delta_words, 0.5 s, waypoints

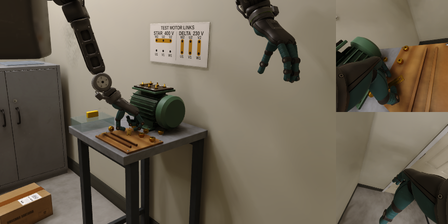R 289 84 733, 2 100 4, 41 3 -91, 96, tips 15 -12 123, 21 106 124, 4 106 125, -13 107 122. L -145 367 1051, 0 100 1, -100 0 -7, 17, tips 18 -24 107, 17 -69 108, 6 -44 74, -10 -40 66. Base. Camera 370, 1 26 97, 100 -2 0

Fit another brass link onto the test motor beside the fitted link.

R left 1 down 8 L left 1 down 8 ccw 1 open 1t500500500i500499500m500500500r500500499 B500500500
